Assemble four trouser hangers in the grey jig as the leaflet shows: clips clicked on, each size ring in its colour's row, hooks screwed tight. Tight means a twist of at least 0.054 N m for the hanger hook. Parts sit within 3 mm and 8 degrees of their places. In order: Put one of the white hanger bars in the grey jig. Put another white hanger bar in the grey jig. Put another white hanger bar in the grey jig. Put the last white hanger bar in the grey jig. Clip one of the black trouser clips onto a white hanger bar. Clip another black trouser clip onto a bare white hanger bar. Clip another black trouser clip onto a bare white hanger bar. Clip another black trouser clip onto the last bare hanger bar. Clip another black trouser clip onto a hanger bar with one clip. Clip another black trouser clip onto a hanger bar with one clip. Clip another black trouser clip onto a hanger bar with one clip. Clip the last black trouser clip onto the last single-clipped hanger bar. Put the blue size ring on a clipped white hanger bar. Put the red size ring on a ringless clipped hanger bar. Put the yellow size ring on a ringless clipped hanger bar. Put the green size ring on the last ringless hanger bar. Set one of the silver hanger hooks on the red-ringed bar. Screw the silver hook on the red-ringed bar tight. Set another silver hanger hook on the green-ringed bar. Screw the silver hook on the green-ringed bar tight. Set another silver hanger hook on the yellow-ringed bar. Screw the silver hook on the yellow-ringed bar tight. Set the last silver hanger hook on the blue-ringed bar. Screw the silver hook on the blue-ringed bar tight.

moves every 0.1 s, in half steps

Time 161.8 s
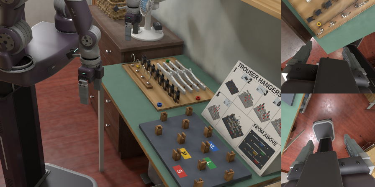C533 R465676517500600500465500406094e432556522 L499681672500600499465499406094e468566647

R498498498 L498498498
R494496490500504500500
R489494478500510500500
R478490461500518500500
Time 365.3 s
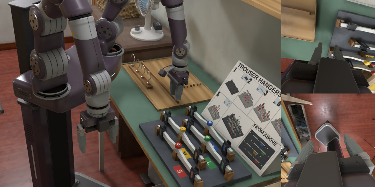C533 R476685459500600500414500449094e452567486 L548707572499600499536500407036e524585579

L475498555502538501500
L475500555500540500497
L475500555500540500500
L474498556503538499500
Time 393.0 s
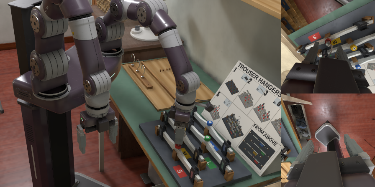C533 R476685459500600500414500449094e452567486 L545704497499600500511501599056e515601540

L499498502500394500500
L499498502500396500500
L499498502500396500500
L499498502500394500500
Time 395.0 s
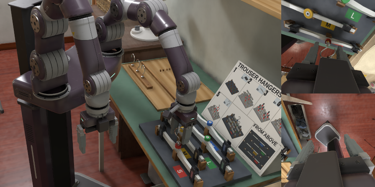C533 R476685459500600500414500449094e452567486 L545704497499600500561501421056e515601539

L499498502500394500500
L499498502501396498500
L499498502501396498500
L498498504498394499500
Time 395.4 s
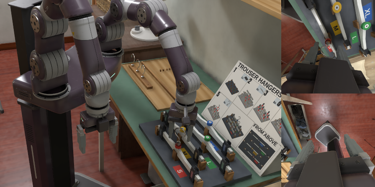C533 R476685459500600500414500449094e452567486 L545704497499600500599501487056e515601539

L498498504498394499500
L499498502500402500500
L499498502500440500500
L499498502500478500500
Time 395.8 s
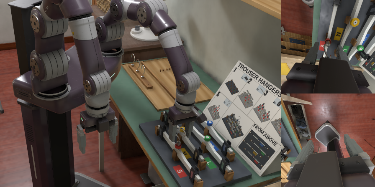C533 R476685459500600500414500449094e452567486 L545704497499600500591501542056e515601540

hold
L499498502500500500460
L499498502500502500460
L499498502500502500460
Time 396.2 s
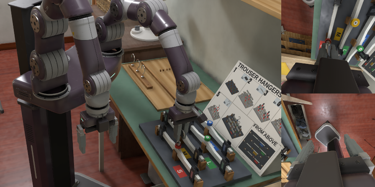C533 R476685459500600500414500449094e452567486 L545704497499600500591501542008e515601539

L499500502500500500484
hold
hold
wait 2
L498500504498546499500
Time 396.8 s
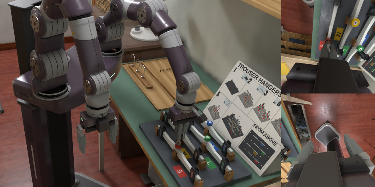C533 R476685459500600500414500449094e452567486 L545704497499600500591501542007e515601539

L498500504498592499500
L499500502500610500500
L499500502500610500500
L499500502500610500500
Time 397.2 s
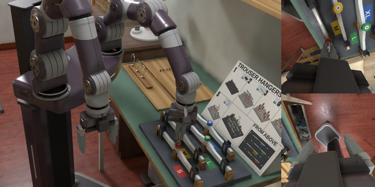C533 R476685459500600500414500449094e452567486 L545704497499600500595501470007e515601539

L499500502500610500500
L499500502500612500500
L501500503500612500500
L501500503500610500500
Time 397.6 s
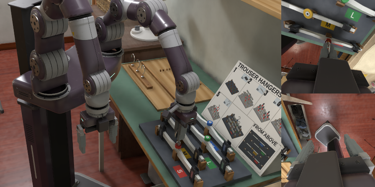C533 R476685459500600500414500449094e452567486 L545704497499600500552500414007e515601539

L501500503500610500500
L499500502500612500500
L499500502500612500500
L499500502501610498500
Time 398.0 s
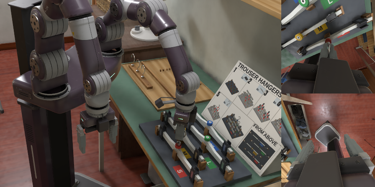C533 R476685459500600500414500449094e452567486 L545704497499600500463499407007e515601540

L499500502501606498500
L500500500500588500500
L500500500500566500500
L500500500500546500500
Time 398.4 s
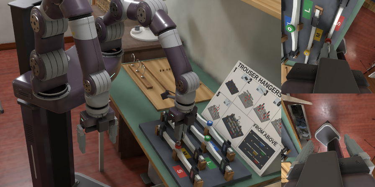C533 R476685459500600500414500449094e452567486 L545704497499600500414499449007e515601539

L500500500500530500500
L500500500500518500500
L500500500500512500500
hold
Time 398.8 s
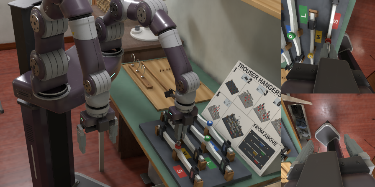C533 R476685459500600500414500449094e453567485 L545704497499600500407499463007e515601539

hold
L500500500500504500521
hold
hold
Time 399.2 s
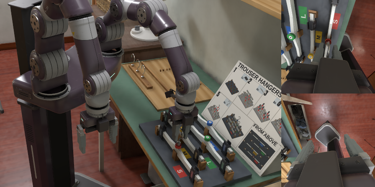C533 R476685459500600500414500449094e452567485 L545704497499600500407499464028e515601539

hold
L498494504
L498478504
L498460504
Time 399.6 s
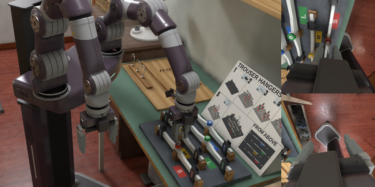C533 R476685459500600500414500449094e452567486 L545703497499600500406499465028e515600540

L499446502
L499438506
L498428523
L497424545
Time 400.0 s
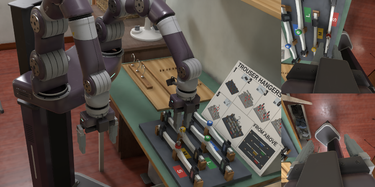C533 R476685459500600500414500449094e452567486 L545690498499600500406499465028e512592544

L495440574
L495466599
L494490609502498501500
L495504612
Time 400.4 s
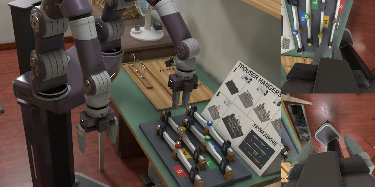C533 R476685459500600500414500449094e452567486 L545682516500600499407499464028e509580557

L495512612
L495514612
L493516613
L491518612
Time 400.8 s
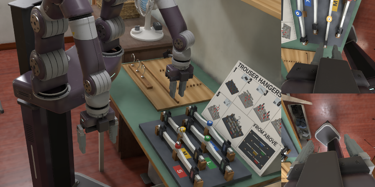C533 R476685459500600500414500449094e452567485 L544684537499600499407499464028e507575569

L489518611503498499500
L486518612
L483518611
L481518610
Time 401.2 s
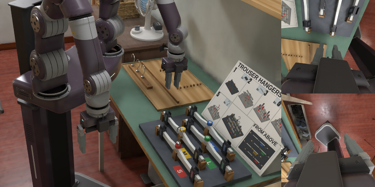C533 R476685459500600500414500449094e453567485 L542688563500600499407499463028e506573579

L478518611
L477518610502498501500
L473518608
L471516608
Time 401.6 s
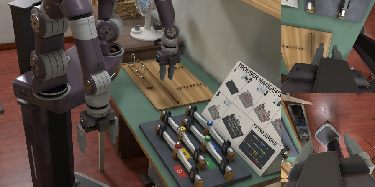C533 R476685459500600500414500449094e453567485 L539692583500600498407499462028e506573590

L468516609
L465518607
L463518606504498500500
L459518605
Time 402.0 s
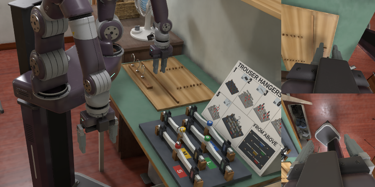C533 R476685459500600500414500449094e452567485 L532695605500600498408499462028e505574601

L459518605
L459518605
L459516605
L457518604
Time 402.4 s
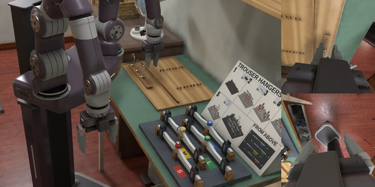C533 R476685459500600500414500449094e452567485 L524700629500600498408500461028e503577615

L459520600504498502500
L463524591
L474526563
L484526535
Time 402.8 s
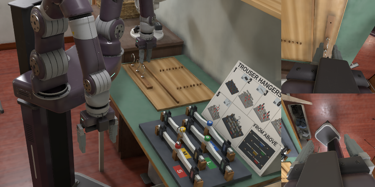C533 R476685459500600500414500449094e452567485 L517705647500600498408500461028e501582627

L493516515
hold
hold
hold
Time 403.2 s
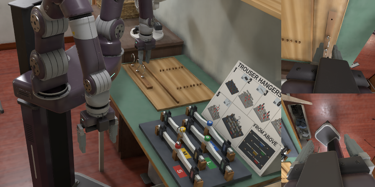C533 R476685459500600500414500449094e452567485 L517707649500600500408500461028e502584629

hold
hold
hold
L497498497
hold
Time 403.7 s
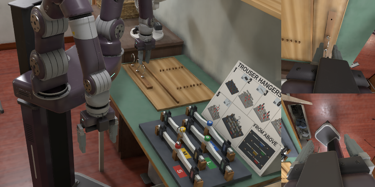C533 R476685459500600500414500449094e453567485 L516707649500600500408500460028e501584629

hold
L500500500
hold
L500506500
L498520499501498498500
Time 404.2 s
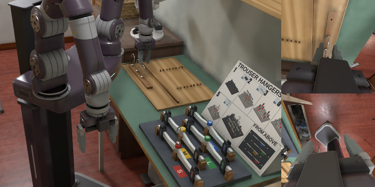C533 R476685459500600500414500449094e452567485 L516707649500600500408500460028e502585630

L498536499
L500548500
L500550500500500500500
L500542500
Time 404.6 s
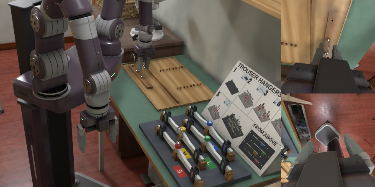C533 R476685459500600500414500449094e452567485 L516716649500600500409500460028e505592635

L498528499
L498512499
L498502499
hold
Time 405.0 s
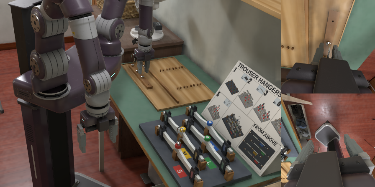C533 R476685459500600500414500449094e452567485 L516721649500600500409500460028e506595637

L498500499500500500472
hold
hold
L500498500
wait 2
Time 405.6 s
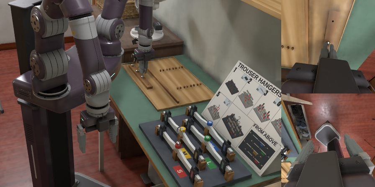C533 R476685459500600500414500449094e452567485 L516721649500600500409500460007e507596637

hold
L498480499
L501458494
L511444470
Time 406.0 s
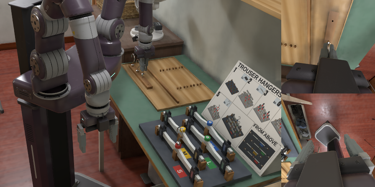C533 R476685459500600500414500449094e453567485 L517715648500600500409500460007e505592634

L522440442
L533452418
L541470404
L544482397
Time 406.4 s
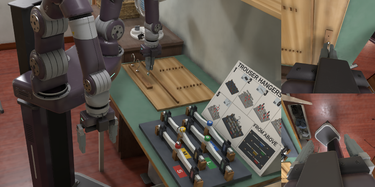C533 R476685459500600500414500449094e453567486 L524707631500600501409500460007e507583620

L545486395
L544488393
L544488393
L542490392
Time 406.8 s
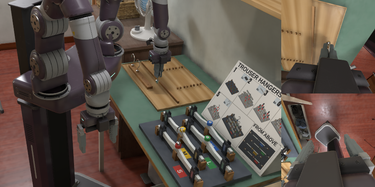C533 R476685459500600500414500449094e453567486 L533704609500600501409500460007e513580605

L543490394
L543488394
L543488394
L542488394
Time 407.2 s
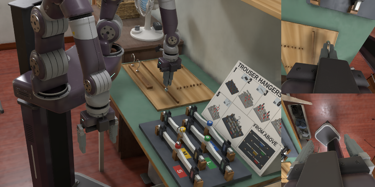C533 R476685459500600500414500449094e452567486 L542702587500600501408500460007e516580591

L543488394
L543488394496502498500
L543488394
L543486396
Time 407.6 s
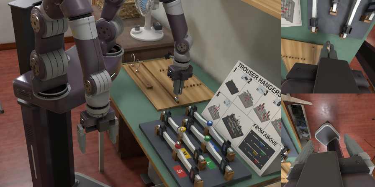C533 R476685459500600500414500449094e452567486 L552700565500600501408501461007e518582578

L543488396
L543488396
L543488396
L543488396
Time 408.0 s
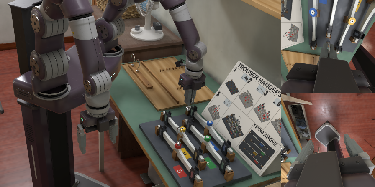C533 R476685459500600500414500449094e452567486 L561697543500600501408500461007e521586567

L543488396
L543488396
L544488397
L543492401
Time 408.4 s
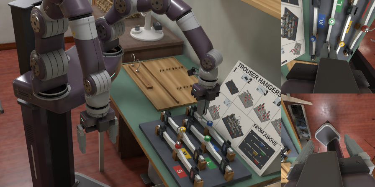C533 R476685459500600500414500449094e452567486 L570695521500600501408500461007e526594556

L539498410
L527508435
L515516463
L505512485
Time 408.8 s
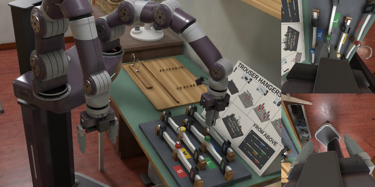C533 R476685459500600500414500449094e452567486 L575697509500600500408500461007e529604548

hold
hold
hold
L499500502
hold
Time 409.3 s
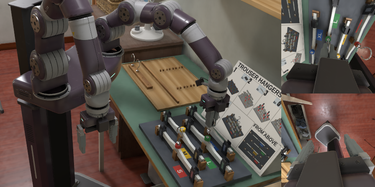C533 R476685459500600500414500449094e452567486 L575697508500600500408500461007e529605548

hold
L498498504
hold
hold
hold
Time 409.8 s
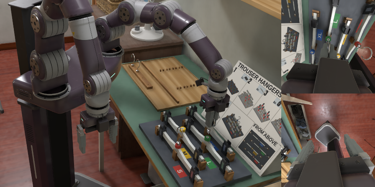C533 R476685459500600500414500449094e452567486 L575697509500600500408500461007e529605548

L499508502499500502500
L497516501
L497516501
L497512501
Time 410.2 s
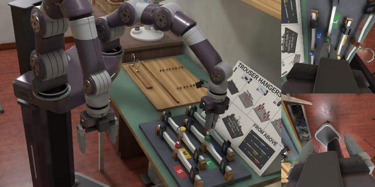C533 R476685459500600500414500449094e452567486 L575700509499600500408499461007e530607547

L499510502
L499510502
L499508502
L499506502
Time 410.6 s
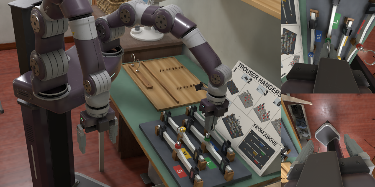C533 R476685459500600500414500449094e452567486 L575703509499600500408499461007e530608547

L499502502
hold
hold
L499502502500546500500
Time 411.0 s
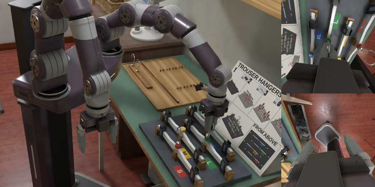C533 R476685459500600500414500449094e452567486 L575703509499600500407499464007e531608547

L499502502500592500500
L499502502500610500500
L497502501500610500500
L497502501500612500500
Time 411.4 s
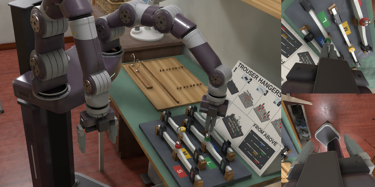C533 R476685459500600500414500449094e452567486 L575703509499600500405499532007e531608547

L499502502500612500500
L499502502500612500500
L499502502500610500500
L499502502500610500500
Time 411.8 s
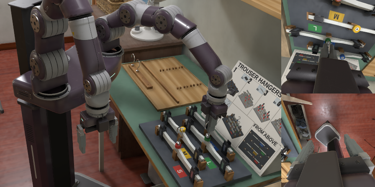C533 R476685459500600500414500449094e452567486 L575703509499600500468500595007e531609547

L499502502500612500500
L499502502500612500500
L499502502500604500540
L497502501500566500540
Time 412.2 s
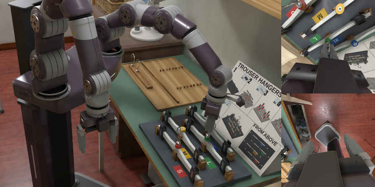C533 R476685459500600500414500449094e452567486 L575703509499600500542500591022e531609547

L497502501500526500540
L499498502498504499519
L498498504
L498498504500500500500
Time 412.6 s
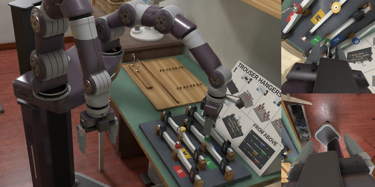C533 R476685459500600500414500449094e452567486 L575704509499600500546501589047e531609547

hold
hold
hold
hold
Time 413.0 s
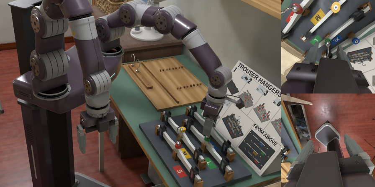C533 R476685459500600500414500449094e452567486 L575704509499600500546500589056e531609547

L497498501500492500500
L499498502500456500500
L499498502500418500500
L499498502500398500500
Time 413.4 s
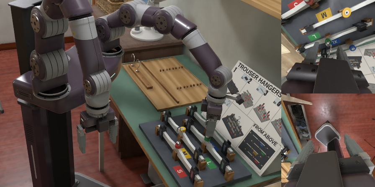C533 R476685459500600500414500449094e452567486 L575703509499600500507500600056e531609547

L497498501500396500500
L498498504500396500500
L498498504500394500500
L499498502500394500500
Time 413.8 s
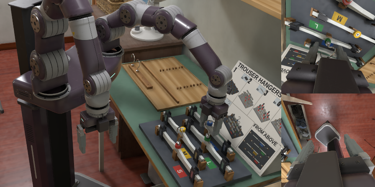C533 R476685459500600500414500449094e452567486 L575703509499600499435500576056e531609547

L497498501500396500500
L497498501500396500500
L499498502500394500500
L499498502500394500500
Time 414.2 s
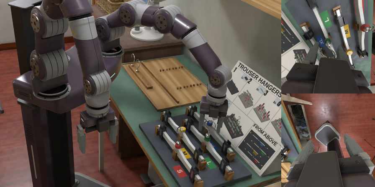C533 R476685459500600500414500449094e452567486 L575703509499600499400499508056e531609547

L499498502500396500500
L499498502500396500500
L499498502500394500500
L499498502500394500500
